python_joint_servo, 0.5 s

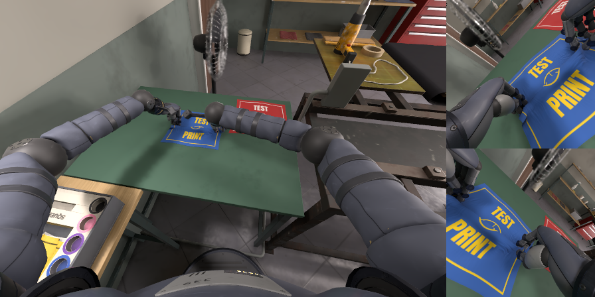R joints 70 6 -85 69 34 -73 75, 645 29 16, 1 0 -100, 100 -9 1, 0, tips 16 51 120, 25 59 127, 4 71 125, -13 59 122, -28 61 109. L joints 69 37 -78 66 71 -45 6, 697 218 16, 1 0 -100, -91 42 -1, 0, tips 13 -58 120, 22 -54 126, 4 -40 121, -13 -47 122, -28 -49 110. Torso joints 693. Base. Head 0 52. Camera 125 0 557, 62 0 -79, 0 -100 0
right.servo_j([1.220, 0.113, -1.485, 1.211, 0.597, -1.274, 1.306])
right.gripper.move(0.000)
right.move_thumb(0.016, 0.051, 0.120)
right.move_index(0.025, 0.059, 0.127)
right.move_middle(0.004, 0.071, 0.125)
right.move_ring(-0.013, 0.059, 0.122)
right.move_little(-0.028, 0.061, 0.109)
left.servo_j([1.201, 0.639, -1.366, 1.152, 1.246, -0.781, 0.100])
left.gripper.move(0.000)
left.move_thumb(0.013, -0.058, 0.120)
left.move_index(0.022, -0.054, 0.126)
left.move_middle(0.004, -0.040, 0.121)
left.move_ring(-0.013, -0.047, 0.122)
left.move_little(-0.028, -0.049, 0.110)
torso.move(0.693)
base.move(0.000, 0.000, 0.000)
head.move(0.000, 0.907)

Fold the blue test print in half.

right.servo_j([1.220, 0.111, -1.485, 1.204, 0.598, -1.271, 1.304])
right.move_thumb(0.020, 0.073, 0.107)
right.move_index(0.019, 0.035, 0.116)
right.move_middle(0.004, 0.065, 0.123)
right.move_little(-0.027, 0.061, 0.109)
left.servo_j([1.215, 0.640, -1.369, 1.169, 1.212, -0.809, 0.174])
left.move_thumb(0.020, -0.083, 0.105)
left.move_index(0.019, -0.031, 0.116)
left.move_middle(0.005, -0.037, 0.120)
head.move(-0.003, 0.907)
